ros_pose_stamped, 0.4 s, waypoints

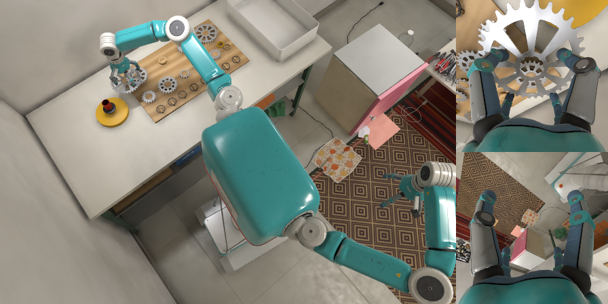R 375 -304 282, 0 0 -100, 0 100 0, 126, tips 0 -73 123, 72 0 123, 0 72 123, -72 0 123. L -229 711 119, 2 2 -100, -98 -17 -3, 101, tips 0 56 123, 53 0 123, 0 -58 123, -58 0 123. Base. Camera -237 -268 1332, 17 33 -93, 87 -49 -1
right_pose: {position: {x: 0.3753, y: -0.3043, z: 0.2825}, orientation: {x: -0.001, y: -1.000, z: -0.001, w: 0.000}}
right_gripper: {position: 0.1261}
right_thumb: {thumb_x: 0.0000, thumb_y: -0.0726, thumb_z: 0.1232}
right_index: {index_x: 0.0724, index_y: 0.0000, index_z: 0.1233}
right_middle: {middle_x: 0.0000, middle_y: 0.0724, middle_z: 0.1233}
right_ring: {ring_x: -0.0724, ring_y: 0.0000, ring_z: 0.1233}
left_pose: {position: {x: -0.2291, y: 0.7114, z: 0.1187}, orientation: {x: -0.765, y: 0.644, z: -0.002, w: 0.017}}
left_gripper: {position: 0.1008}
left_thumb: {thumb_x: 0.0000, thumb_y: 0.0558, thumb_z: 0.1231}
left_index: {index_x: 0.0530, index_y: 0.0000, index_z: 0.1234}
left_middle: {middle_x: 0.0000, middle_y: -0.0585, middle_z: 0.1232}
left_ring: {ring_x: -0.0578, ring_y: 0.0000, ring_z: 0.1230}
base: {forward: 0.0000, left: 0.0000, turn_left: 0.000}

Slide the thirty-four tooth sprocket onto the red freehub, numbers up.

right_pose: {position: {x: 0.3750, y: -0.3044, z: 0.2825}, orientation: {x: -0.001, y: -1.000, z: -0.001, w: 0.000}}
right_ring: {ring_x: -0.0723, ring_y: 0.0000, ring_z: 0.1233}
left_pose: {position: {x: -0.3604, y: 0.6564, z: 0.1209}, orientation: {x: -0.831, y: 0.556, z: 0.002, w: 0.018}}
left_gripper: {position: 0.0861}
left_thumb: {thumb_x: 0.0000, thumb_y: 0.0540, thumb_z: 0.1232}
left_index: {index_x: 0.0491, index_y: 0.0000, index_z: 0.1237}
left_middle: {middle_x: 0.0000, middle_y: -0.0517, middle_z: 0.1236}
left_ring: {ring_x: -0.0508, ring_y: 0.0000, ring_z: 0.1237}
